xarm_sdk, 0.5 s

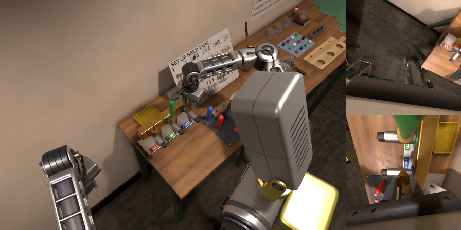R 458 -223 187, 0 0 -100, 100 3 0, 32. L 460 315 353, 0 0 -100, 0 -100 0, 26. Base. Camera 119 333 1052, 35 -45 -82, -81 -59 -3
right.set_servo_cartesian([458.2, -222.6, 187.4, 179.9, 0.0, 91.5])
right.set_gripper_position(244)
left.set_servo_cartesian([459.7, 315.0, 353.3, 179.9, -0.1, 0.0])
left.set_gripper_position(203)
base.move(0.0, 0.0, 0.0)

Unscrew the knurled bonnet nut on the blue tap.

right.set_servo_cartesian([458.8, -223.4, 187.5, 179.9, 0.0, 153.5])
right.set_gripper_position(2)
left.set_servo_cartesian([459.7, 315.3, 353.4, 179.9, -0.1, 0.0])
